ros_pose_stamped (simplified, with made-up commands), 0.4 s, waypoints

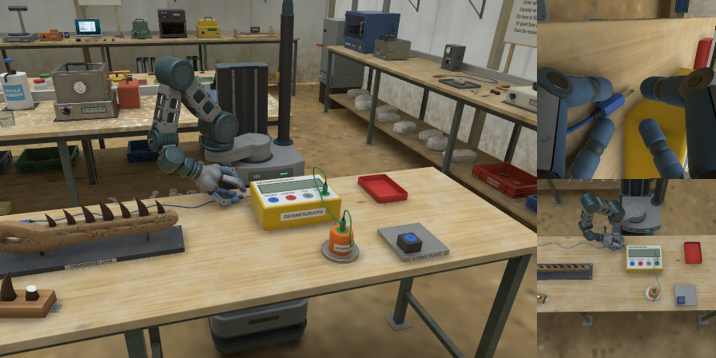R 288 -114 32, -2 83 -56, 70 41 58, 44, tips 0 -31 157, 31 0 158, 0 32 157, -31 0 157. Base. Camera 1512 -336 695, -86 24 -44, 26 97 1
pose: {position: {x: 0.2879, y: -0.1140, z: 0.0320}, orientation: {x: -0.330, y: -0.819, z: -0.431, w: 0.185}}
gripper: {position: 0.0439}
thumb: {thumb_x: 0.0000, thumb_y: -0.0311, thumb_z: 0.1570}
index: {index_x: 0.0315, index_y: 0.0000, index_z: 0.1575}
middle: {middle_x: 0.0000, middle_y: 0.0318, middle_z: 0.1574}
ring: {ring_x: -0.0308, ring_y: 0.0000, ring_z: 0.1570}
base: {forward: 0.0000, left: 0.0000, turn_left: 0.000}

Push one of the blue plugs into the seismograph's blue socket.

pose: {position: {x: 0.2884, y: -0.1151, z: 0.0277}, orientation: {x: -0.331, y: -0.819, z: -0.432, w: 0.185}}
gripper: {position: 0.0337}
thumb: {thumb_x: 0.0000, thumb_y: -0.0260, thumb_z: 0.1574}
index: {index_x: 0.0248, index_y: 0.0000, index_z: 0.1576}
middle: {middle_x: 0.0000, middle_y: 0.0251, middle_z: 0.1575}
ring: {ring_x: -0.0257, ring_y: 0.0000, ring_z: 0.1574}
